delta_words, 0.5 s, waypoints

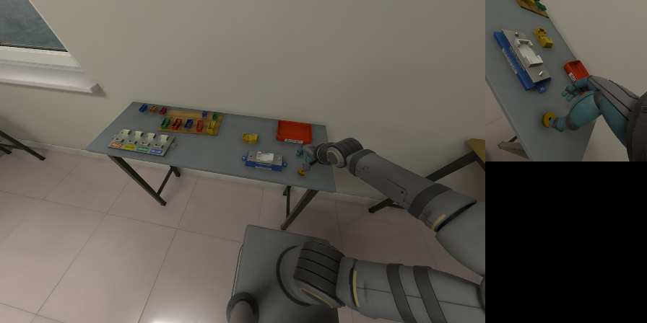R 231 506 364, -1 100 0, -13 0 99, 47, tips 13 10 104, 20 70 106, 5 69 105. Base. Camera 576, 0 81 59, 100 0 0

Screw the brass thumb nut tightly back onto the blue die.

R right 15 down 20 near 7 ccw 1 close 3t500502500i500498500m500498500 B500500500
